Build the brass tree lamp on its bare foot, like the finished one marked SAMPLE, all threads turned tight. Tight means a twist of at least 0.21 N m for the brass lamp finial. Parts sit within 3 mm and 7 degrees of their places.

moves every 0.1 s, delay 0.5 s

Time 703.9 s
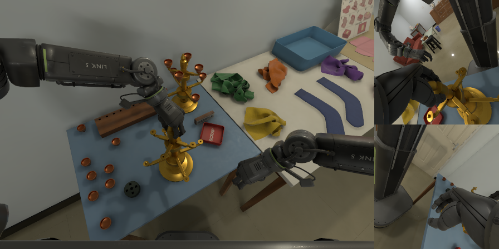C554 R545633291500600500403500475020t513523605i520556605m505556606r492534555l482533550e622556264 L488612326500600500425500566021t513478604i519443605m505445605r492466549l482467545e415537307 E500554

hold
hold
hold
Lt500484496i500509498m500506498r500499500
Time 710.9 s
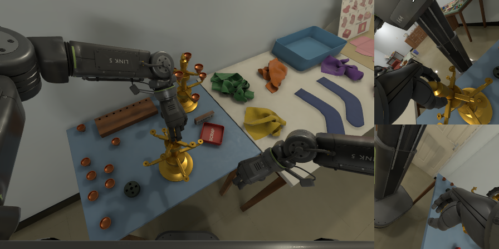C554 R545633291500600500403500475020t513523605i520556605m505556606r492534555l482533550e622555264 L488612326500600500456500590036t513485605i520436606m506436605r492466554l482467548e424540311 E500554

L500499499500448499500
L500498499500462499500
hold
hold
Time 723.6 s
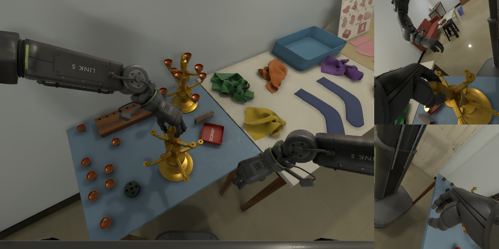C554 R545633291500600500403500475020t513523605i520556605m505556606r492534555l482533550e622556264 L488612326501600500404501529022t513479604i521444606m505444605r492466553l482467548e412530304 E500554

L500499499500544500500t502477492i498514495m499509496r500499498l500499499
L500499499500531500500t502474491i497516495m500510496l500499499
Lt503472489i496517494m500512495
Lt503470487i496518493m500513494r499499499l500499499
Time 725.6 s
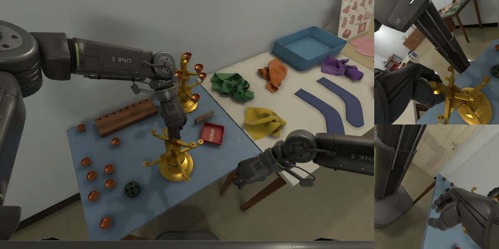C554 R545633291500600500403500475020t513523605i520556605m505556606r492534555l482533550e623556264 L488613326501600500469500595020t513478604i522445605m505444604r492464547l482465542e427538311 E500554

Lt501474490i496516494m500512495
Lt500487497i498507498m500506498
Lt500501500i500499500m500499500
hold
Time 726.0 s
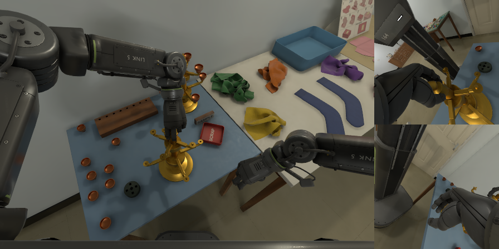C554 R545633291500600500403500475020t513523605i520556605m505556606r492534555l482533550e622556264 L488613326501600499493501600020t513477604i522445605m505444604r492464547l482465542e435536313 E500554

Lt500501500i500499500m500498500
Lt500501500i500499500m500498500
Lt500503500i500497500m500496500
Lt499506499i499493499m500494500r500501503l500501503
Lt499505500i498494499m500496500l500501502
Lt499502500i498497499r500502506l501502505
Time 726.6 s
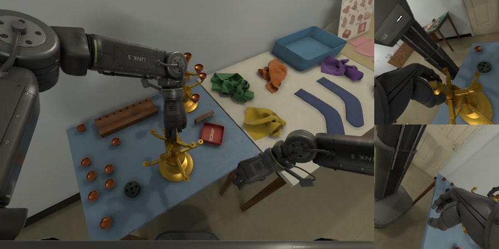C554 R545633291500600500403500475020t513523605i520556605m505556606r492534555l482533550e622556264 L488613326501600500493500600025t514480604i522442606m505442605r492464547l482465542e436536313 E500554

L498499498500499500500i499500500r500501504l500501502
L498499498500486500500r500500503l501502503
L498499499500467500500r500500502l500501502e478495495
L498500499501451500500
L498500499500442500500r500500502l500500501
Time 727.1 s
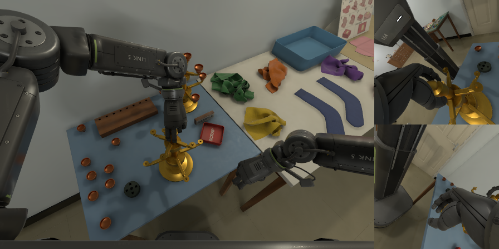C554 R545633291500600500403500475020t513523605i520556605m505556606r492534555l482533550e622556264 L488613326500600500493500600036t513485604i521436605m505437605r492465549l482465544e435536313 E500554

L498499499500438500500l500500501
L499499499500437499500
L499499499500437499500e463484481
L499499498500437499500
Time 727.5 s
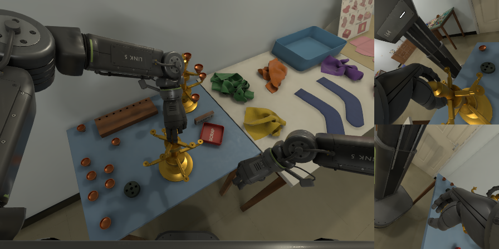C554 R545633291500600500403500475020t513523605i520556605m505556606r492534555l482533550e622556264 L488613326500600500481500598036t513485604i520436605m505436605r492466554l482468548e433535312 E500554

L499498498500451499500l501500501
L499498499500470498500
L500498499
hold
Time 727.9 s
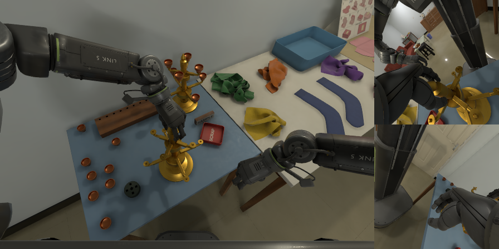C554 R545633291500600500403500475020t513523605i520556605m505556606r492534555l482533550e622556264 L488613326499600501425499566036t513485604i520436605m505436605r492466555l482468549e420531308 E500554

hold
hold
Lt500496500i500503500m500503500
Lt500495500i500505500m500504500
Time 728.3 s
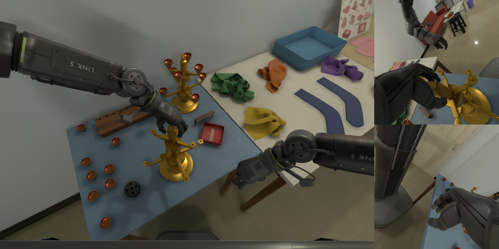C554 R545633291500600500403500475020t513523605i520556605m505556606r492534555l482533550e622556265 L488612326500600500401500513036t513485604i520436605m505436605r492466555l482468550e414524303 E500554

Lm500504500
Lt500496500i500504500m500504500
Lt500501500i500504500m500504500
Li500504500m500504500
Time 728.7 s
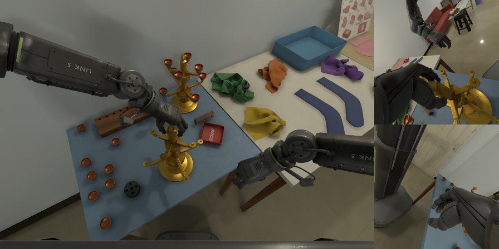C554 R545633291500600500403500475020t513523605i520556605m505556606r492534555l482533550e622556264 L488612326501600500401501511036t513485604i520436605m505436605r492466556l483468550e414523303 E500554

Lt500499500i499500500m501500500
Lt501486497i499505498m500505498r500500499l500499499
Lt502478494i498509497m500508497r500500497l500500498
Lt502481495
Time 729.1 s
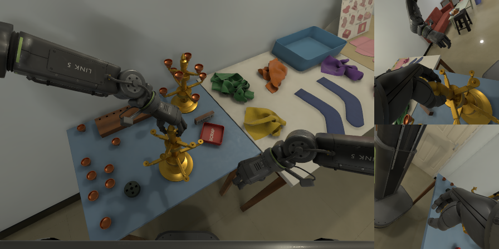C554 R545633291500600500403500475020t513523605i520556605m505556606r492534555l482533550e622556264 L488612326501600500401501511027t513481604i520441605m505441605r492466556l483468550e414523303 E500554

L499499499500506500500t502480494i499510498m500509497l501500498
L500500499500526501500t502479493i499511497m499510496r500500498l501500498
L500500499500546501500t502477493i499512497m499512496r500500498
L500500499500561500500t501476492r500500498l500500498
L500499499500561499500t500474490i498513496m500512495r500500498l500500498
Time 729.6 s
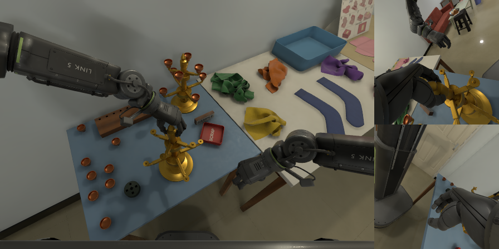C554 R545633291500600500403500475020t513523605i520556605m505556606r492534555l482533550e622556264 L488612326501600500401501511022t513479604i520444605m505443605r492466554l482467549e414524303 E500554

L500499499500544499500t500472488i497515495m500513494r500500498
Lt499470487i497516494m500514494r500500498l500499498
L500499498500510500500r500499498
Lt497471488
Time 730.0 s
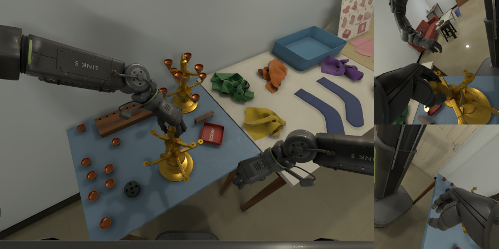C554 R545633291500600500403500475020t513523605i520556605m505556606r492534555l482533550e623556264 L488613326500600500408499540021t515478604i520445605m504445604r492466551l483467547e414528305 E500554

hold
L500499498500501500500t496471487r499499499l500499499
L500499498500511500500
L500499498500525500500t495471487
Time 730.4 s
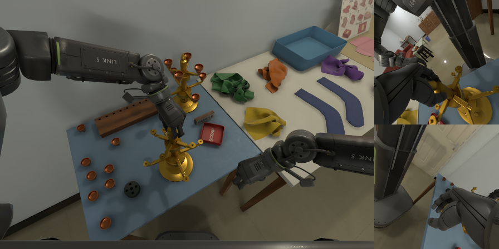C554 R545633291500600500403500475020t513523605i520556605m505556606r492534555l482533550e622556264 L488613326501600500436500576020t517477604i519444605m503445604r492466549l482467544e421535309 E500554

L500499499500537500500
L500499499500544500500e536504510
L500499499500536500500t494471487r500499499l500499500
L500499499500523500500
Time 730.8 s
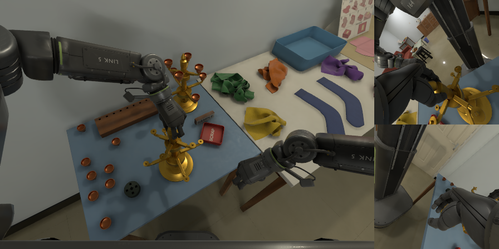C554 R545633291500600500403500475020t513523605i520556605m505556606r492534555l482533550e623556264 L488613326500600500437500578020t517477604i519444605m503446604r492465548l482466543e422535309 E500554

hold
Lt492471487
hold
hold
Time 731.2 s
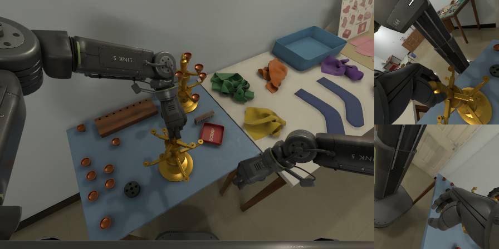C554 R545633291500600500403500475020t513523605i520556605m505556606r492534555l482533550e622555264 L488613326501600500471500596020t517477604i519444605m503446604r491465547l482465543e428537311 E500554

Lt496481494i500511497m501509497
Lt498495499i500503499m501502499
Lt500501500i500499500m500499500
Lt499501500i499499500m500498500
